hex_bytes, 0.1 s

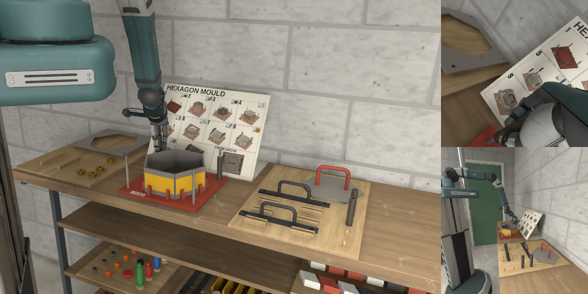R -199 465 1231, 0 100 0, 14 0 99, 9, tips 18 35 124, 21 59 125, 4 58 125. Base. Camera 553, 1 35 94, 100 -3 0

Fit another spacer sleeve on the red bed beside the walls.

7F880383F800800800FFF800800800800800800800800800800800800
